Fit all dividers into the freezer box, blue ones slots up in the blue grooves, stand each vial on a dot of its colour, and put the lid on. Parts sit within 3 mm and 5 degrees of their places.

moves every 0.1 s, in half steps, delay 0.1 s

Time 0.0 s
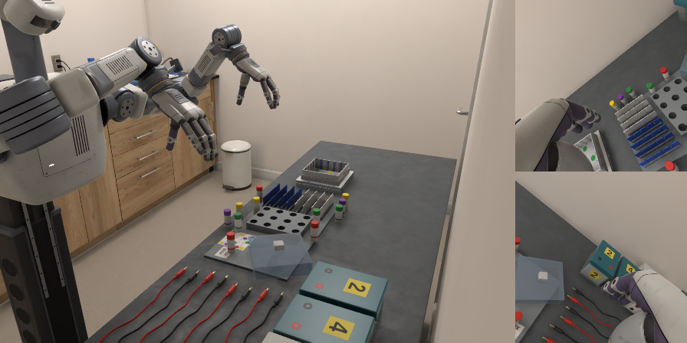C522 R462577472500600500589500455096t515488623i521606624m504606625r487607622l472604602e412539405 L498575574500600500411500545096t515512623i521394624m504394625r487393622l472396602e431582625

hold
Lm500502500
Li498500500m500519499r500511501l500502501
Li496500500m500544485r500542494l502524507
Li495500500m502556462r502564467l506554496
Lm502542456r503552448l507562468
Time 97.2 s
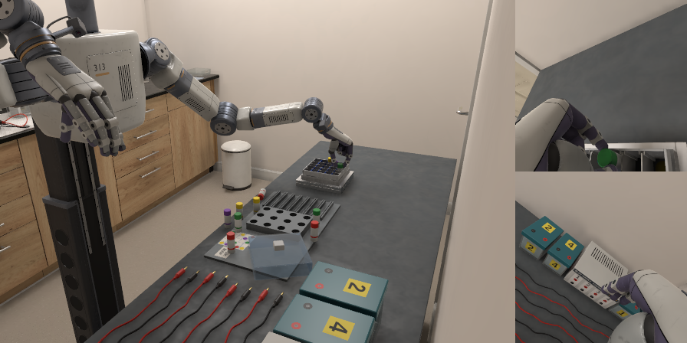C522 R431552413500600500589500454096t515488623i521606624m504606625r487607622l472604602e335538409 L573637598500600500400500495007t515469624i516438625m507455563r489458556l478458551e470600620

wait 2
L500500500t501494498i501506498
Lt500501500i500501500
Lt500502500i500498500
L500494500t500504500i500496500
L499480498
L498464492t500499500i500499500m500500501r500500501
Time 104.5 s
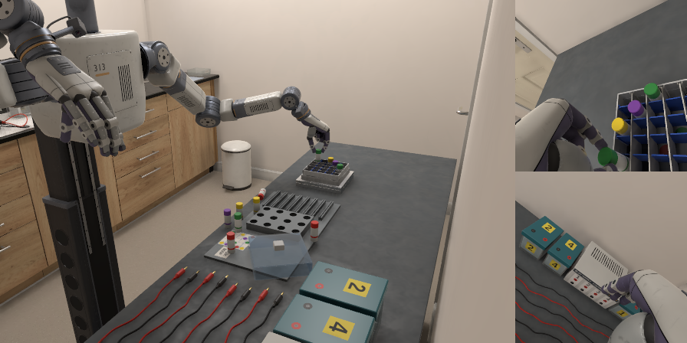C522 R431552413500600500589500454096t515488623i521606624m504606625r487607622l472604602e335538409 L557633622501600499400500495007t515468624i515437625m507455564r490458556l478458551e453598640

L500528500
L500516500
L500506500
hold
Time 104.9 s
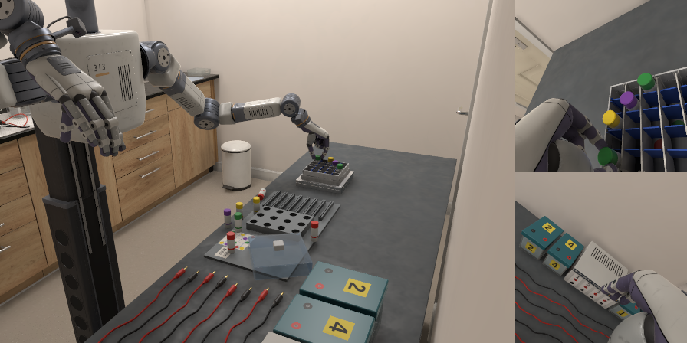C522 R431552413500600500589500454096t515488623i521606624m504606625r487607622l472604602e335538409 L557638622501600499400501495007t515468624i515437625m507455564r490458556l478458551e452600639

hold
Lt500494498i501506498
L500502500t500501500i500501500
L500500500t500502500i500498500
L500494500t500503500i500496500
L499478498
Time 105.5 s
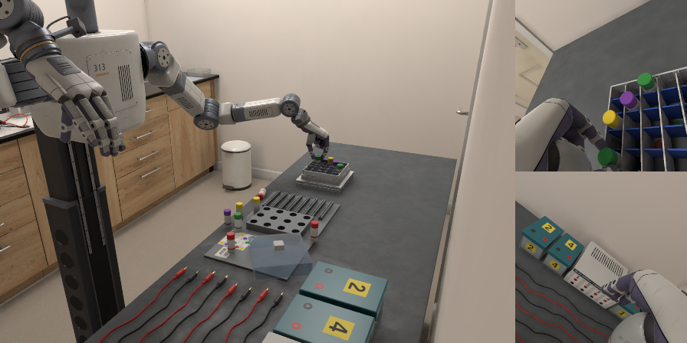C522 R431552413500600500589500454096t515488623i521606624m504606625r487607622l472604602e335538409 L556638622501600499400501495009t515470624i515436625m507455564r490458556l478458551e452600639

L499464490500502500500t500501500i500499500m500500501r500500501
L495458458500506500500t500504500i500497500m500501505r500502503l500501501
L487462423500508500500t500504500m500500506r500501506l501502505
L483474395500508500500i500497500r500501504l500502504
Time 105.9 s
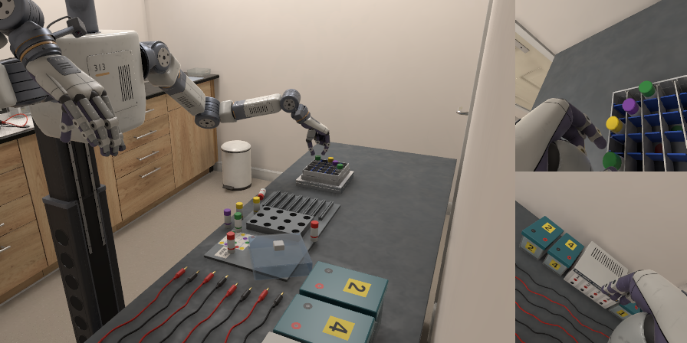C522 R431552413500600500589500454096t515488623i521606624m504606625r487607622l472604602e335538409 L556632619501600499400501497013t515472624i515433625m507455565r490459557l478458551e453599640

L480486383501510502500t500502500m500499504r500500503l501502504
L479496381501510502500r500500502l500501505
L479498381500510500500
L482498383500510500500m500500502r500500502
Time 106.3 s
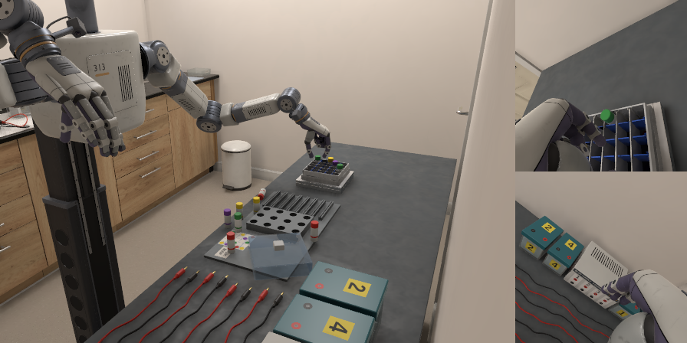C522 R431552413500600500589500454096t515488623i521606624m504606625r487607622l472604602e335538409 L553629598500600500400500503018t515476624i515430625m507455571r491460562l479461556e456602633

L482500383500510500500r500500502
L481500381500510500500
L479500381500510500500m500501501r499500502
L479500381500510500500
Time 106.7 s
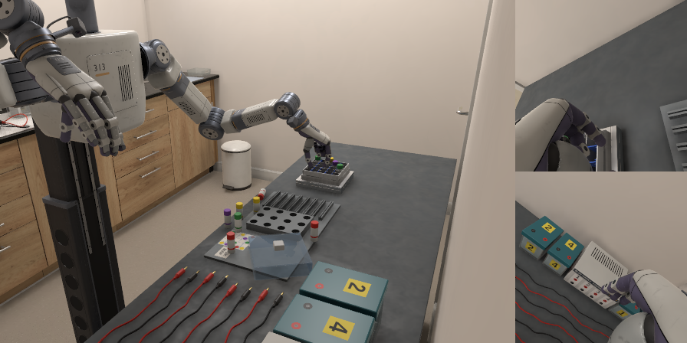C522 R431552413500600500589500454096t515488623i521606624m504606625r487607622l472604602e335538409 L549629576500600500400500509018t515476624i515430625m507455573r491459564l478461559e460606623

L479500381498510501500
L479500381498510501500m500501501r500500501
L479500381500510500500
L480500383500510500500
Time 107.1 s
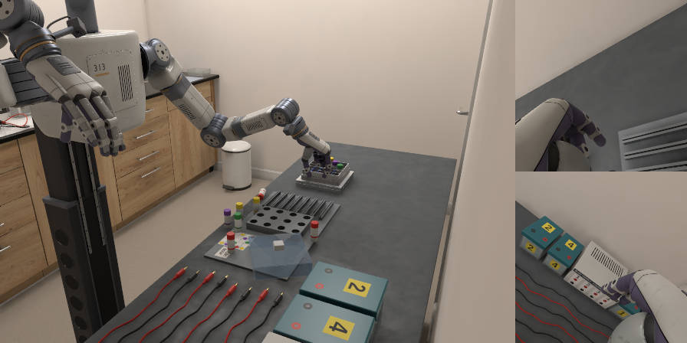C522 R431552413500600500589500454096t515488623i521606624m504606625r487607622l472604602e335538409 L546629553500600499401500516018t515476624i515430625m507456574r490460565l478461559e463609610

L481500381500510500500
L481500381500510500500
L479500381500508500500
L480502383500508500500
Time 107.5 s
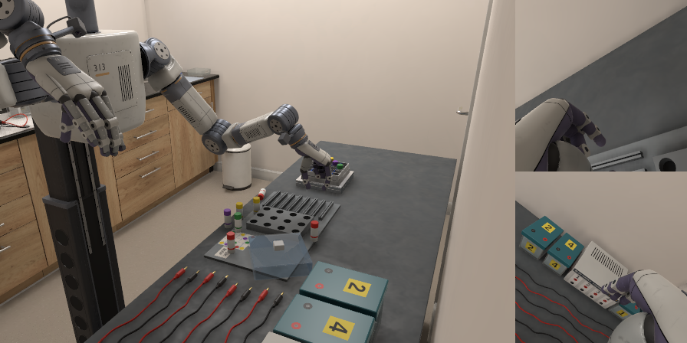C522 R431552413500600500589500454096t515488623i521606624m504606625r487607622l472604602e335538409 L542629531500600500402500522018t515476624i515430625m507457574r490460566l478461559e467610595

L481504385500510500500e512486424
L481510395500510500500e520478445
L484516411500508500500e520478459
L489520439e514484475
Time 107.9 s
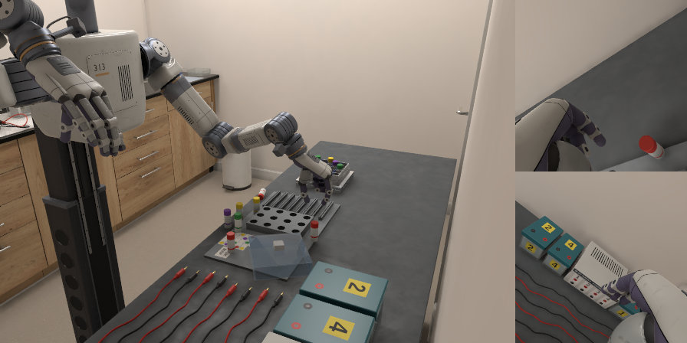C522 R431552413500600500589500454096t515488623i521606624m504606625r487607622l472604602e335538409 L539630509500600500404500528018t515476624i515430625m507457574r490460566l478461559e469607580

L494522464e509492487
L498514486e504496499
hold
L500500500
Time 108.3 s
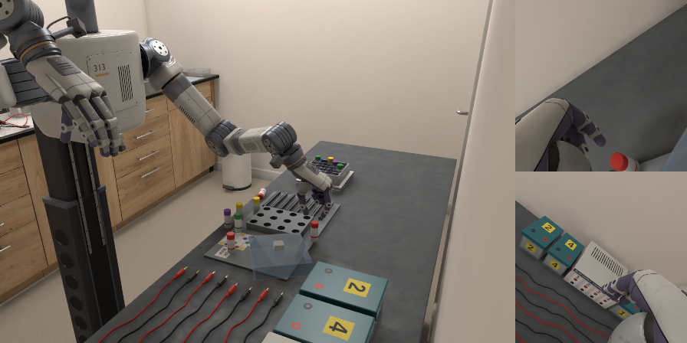C522 R431552413500600500589500454096t515488623i521606624m504606625r487607622l472604602e335538409 L537633500500600500405500530018t515476624i515430625m507457574r490460566l478461559e472605577

hold
hold
L501522502t500498500i500501500
L502540501500502500500t500494499i500506499m500500498r500500498l501499499
L501544502t500496500i500504500m499500500r500501500l501500500
